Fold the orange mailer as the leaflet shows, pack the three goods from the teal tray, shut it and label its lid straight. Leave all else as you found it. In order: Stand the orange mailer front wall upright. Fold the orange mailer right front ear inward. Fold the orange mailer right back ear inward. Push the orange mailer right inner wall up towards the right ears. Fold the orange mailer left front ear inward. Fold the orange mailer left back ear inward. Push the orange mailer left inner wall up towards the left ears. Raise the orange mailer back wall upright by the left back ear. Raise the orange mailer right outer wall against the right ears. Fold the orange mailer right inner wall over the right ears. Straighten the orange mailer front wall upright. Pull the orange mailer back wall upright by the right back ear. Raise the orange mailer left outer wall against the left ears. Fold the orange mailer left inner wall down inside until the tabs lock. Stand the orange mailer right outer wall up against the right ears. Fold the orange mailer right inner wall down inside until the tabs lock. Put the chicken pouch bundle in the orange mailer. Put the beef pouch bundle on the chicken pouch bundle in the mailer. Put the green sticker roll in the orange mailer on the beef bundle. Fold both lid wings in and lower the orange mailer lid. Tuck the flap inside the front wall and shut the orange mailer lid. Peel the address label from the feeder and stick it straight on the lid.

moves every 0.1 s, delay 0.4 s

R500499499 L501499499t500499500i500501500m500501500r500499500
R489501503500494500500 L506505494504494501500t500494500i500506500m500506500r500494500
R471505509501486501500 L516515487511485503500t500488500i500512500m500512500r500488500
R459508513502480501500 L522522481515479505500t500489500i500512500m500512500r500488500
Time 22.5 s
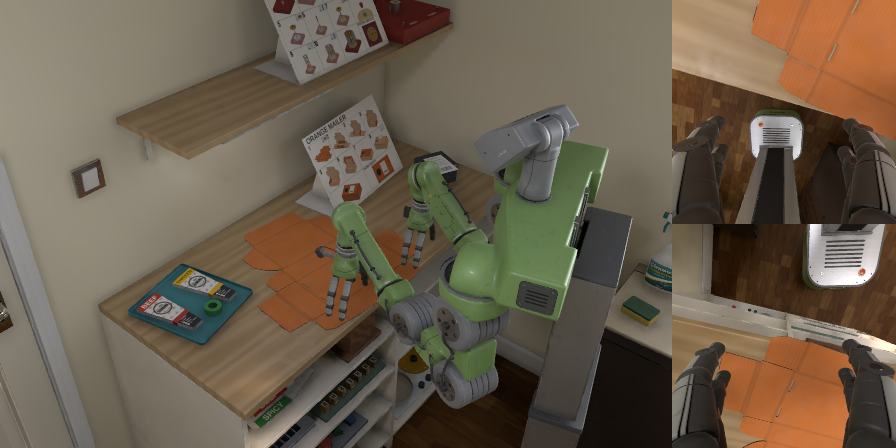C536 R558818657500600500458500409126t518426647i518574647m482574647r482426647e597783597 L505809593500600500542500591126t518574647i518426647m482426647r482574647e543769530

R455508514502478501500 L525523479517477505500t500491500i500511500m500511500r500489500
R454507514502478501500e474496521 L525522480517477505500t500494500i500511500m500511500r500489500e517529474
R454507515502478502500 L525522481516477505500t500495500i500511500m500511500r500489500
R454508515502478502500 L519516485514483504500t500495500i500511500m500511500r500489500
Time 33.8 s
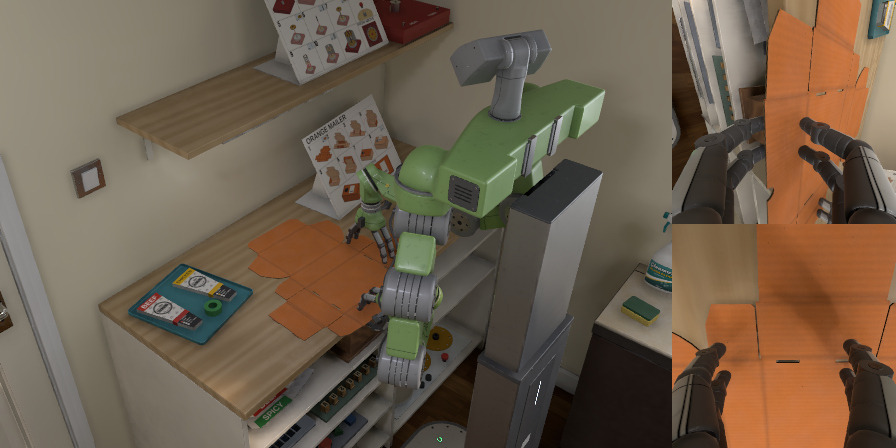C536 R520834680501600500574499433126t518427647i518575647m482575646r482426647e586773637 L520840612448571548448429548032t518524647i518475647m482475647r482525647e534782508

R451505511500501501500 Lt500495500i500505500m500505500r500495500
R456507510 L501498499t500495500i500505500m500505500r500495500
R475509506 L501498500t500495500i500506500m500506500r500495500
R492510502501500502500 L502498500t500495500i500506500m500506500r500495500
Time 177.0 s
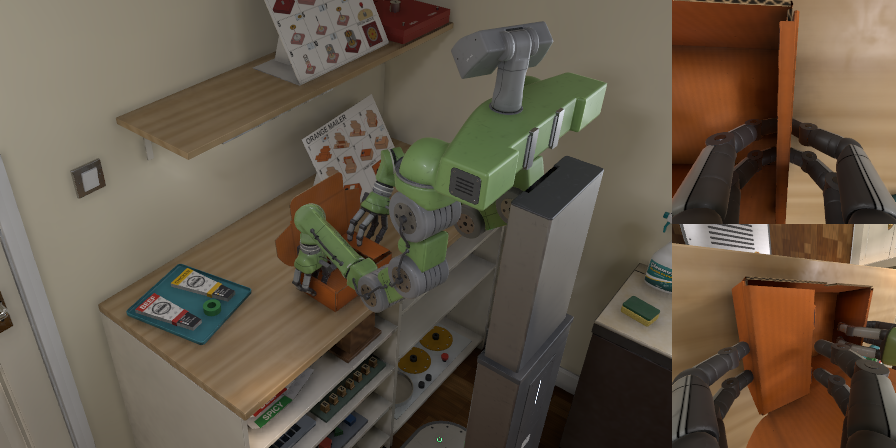C536 R517818668467587463441450436070t518455646i518541647m482542647r482456646e592775638 L479835630499600501434500425003t518508642i518489642m482489642r482508641e526781569

R502504506i500493499m500493499
R500505506501500499500t500508499i500493499m500492499r500511499
R499505505503500498500t500507500i500493499m500493499r500510499
R498506504504500497500t500507500i500494500m500494500r500510500
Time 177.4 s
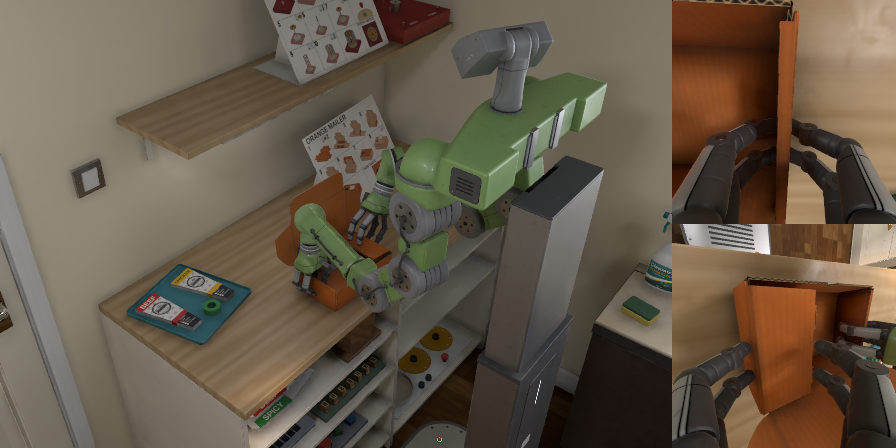C536 R518819669467587463442450436066t518459646i518540647m482541647r482459646e592775638 L479835630499600501434500425003t518508642i518489642m482489642r482508641e526781569

R498507503504500496500t500507500i500494500m500494500r500509500
R498508503505500495500t500506500i500494500m500494500r500509500
R497510502507500494500t500506499i500494499m500494499r500509499
R496511501508500492500t500506499i500494499m500494499r500508499
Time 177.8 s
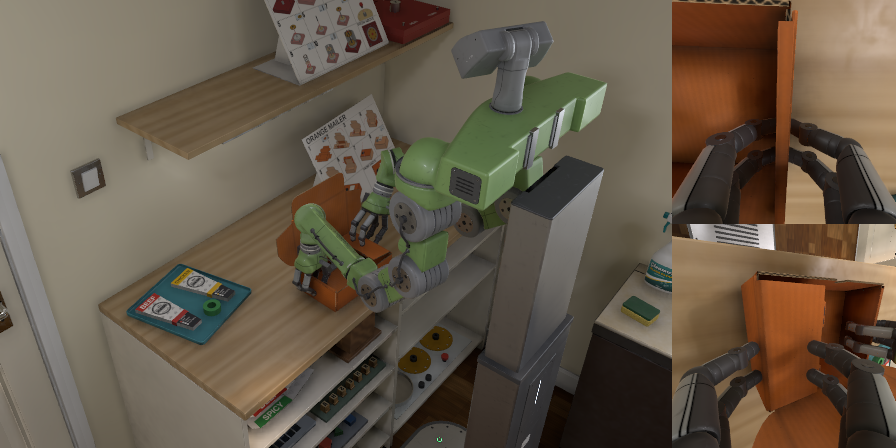C536 R518821671469589465441454434048t518468646i518532646m482532646r482468646e591775639 L479835630499600501434500425003t518508642i518489642m482489642r482508641e526781569

R495510499509500491500r500508499
R495511498510499490500
R494513498512499489500t500502500i500499500r500505499
R493515498513500488500t500501501i500502501m500502501r500503500
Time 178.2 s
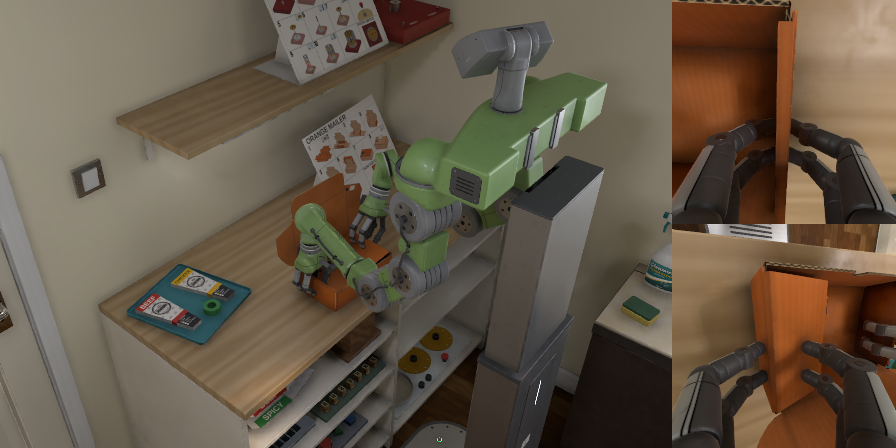C536 R518824672477594474437465431035t519474645i518525645m482526645r482475645e589775638 L479835630499600501434500425003t518508642i518489642m482489642r482508641e526781569

R495515497511500490500t500499501i500504501m500503501r500501500
R497513497508500492500i500504501m500504501r500501501
R498509498i500504500m500504500r500501500
R499504499502500498500t499500500i500502500r500501500
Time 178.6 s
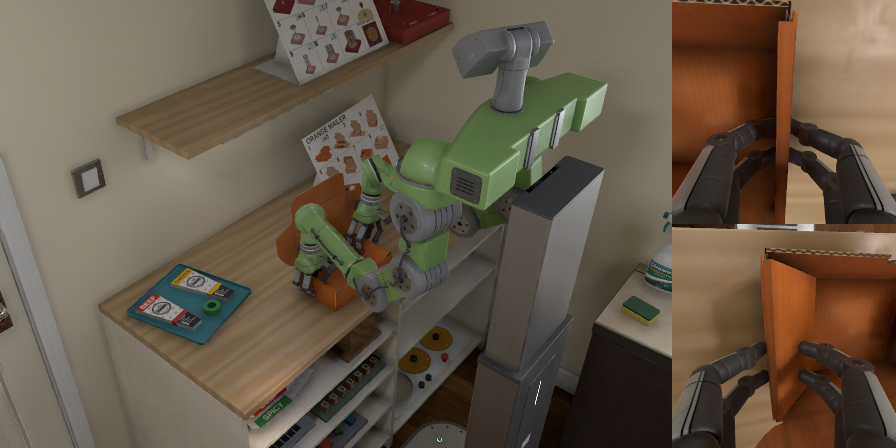C536 R516829673492599491433487426033t519474646i518524645m482524645r482475645e585774637 L479835630499600500434500425003t518508642i518489642m482489642r482508641e526781569

Ri500502500m500502500
Ri500501501m500502501r500501500
R500502499t501503499i500498500m500498500r500504499
R500503500t501511497i500485497m500486497r500516496
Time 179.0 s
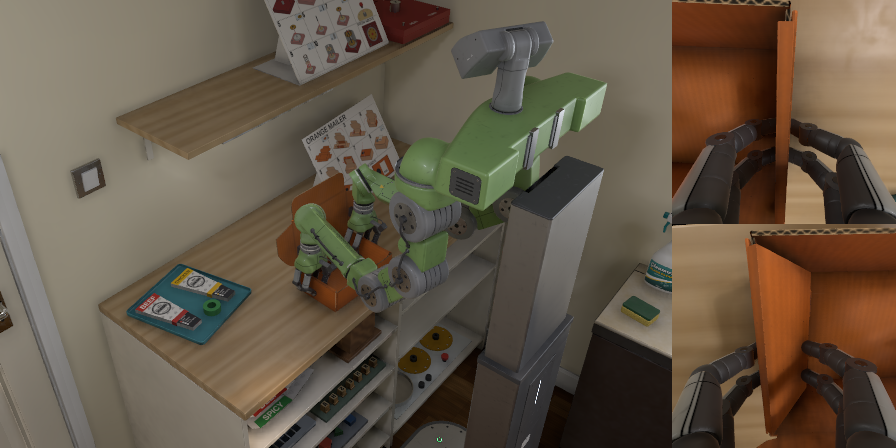C536 R516832673499600499433498426040t518472646i518528646m482528646r482472646e583775636 L479835630499600501434500425003t518508642i518489642m482489642r482508641e526781569

R501504501501500499500t501516495i500478493m500478493r500524492
R501504501t500517495i500479493m500479493r500525492
R500503499t500517495i500486495m500486496r500525491
R499503498t500516495i500491498r500524491
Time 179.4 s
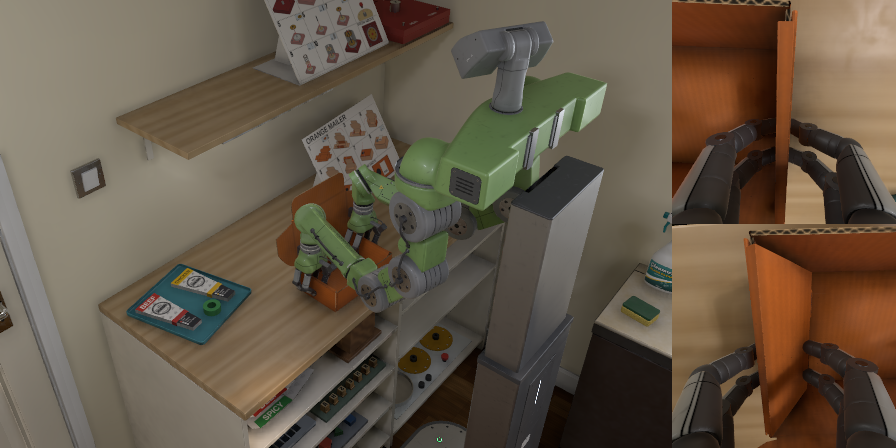C536 R516832673499600499433499426040t518473646i518528646m482529646r482473646e583775636 L479835630499600501434500425003t518508642i518489642m482489642r482508641e526781569

R499503498t500516495i500492499m500493499r500524491
Ri500490496m500490496
R498502497t500513495i500489495m500490495r500522491
R498503498t500513494i500488494m500488494r500522490
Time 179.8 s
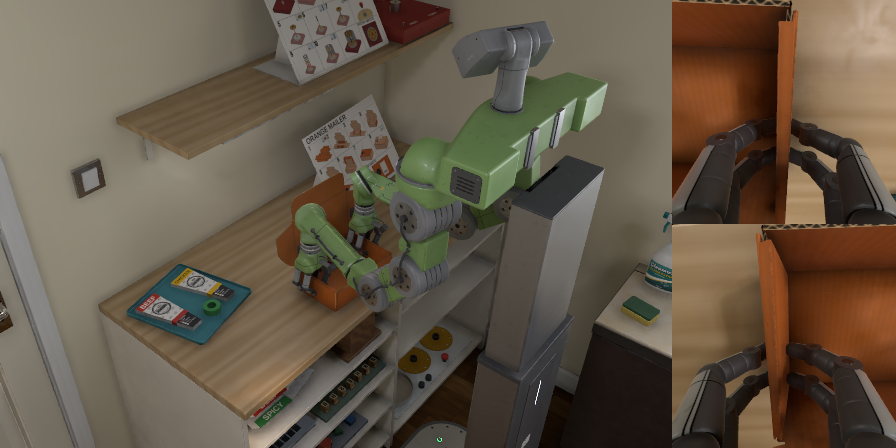C536 R517833675500600500433500426008t519484644i518508640m482508641r482484643e583775636 L479835630499600500434499425003t518508642i518489642m482489642r482508641e526781569

R499503498t500514493i500487493m500488493r500523488
R500503499t500515493i500486492m500486493r500524488
R500503500i500485491m500485492r500525487
R501503500t500515493i500483491m500484491r500526487
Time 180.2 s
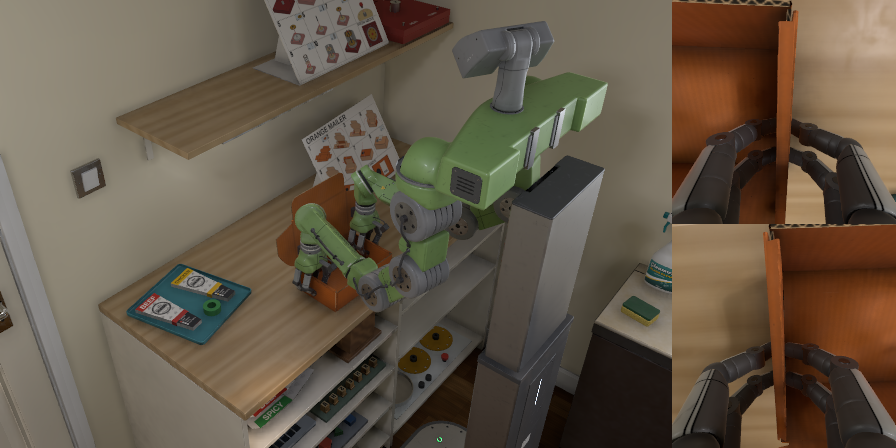C536 R518833675500600500433500426004t519487643i518507641m482507641r482487643e584775636 L479835630499600500434500425003t518508642i518489642m482489642r482508641e526781569

R501503500t500516492i500482490m500482490r500526486
R501502501t500516492i500480489m500481489r500527486
hold
L503511497
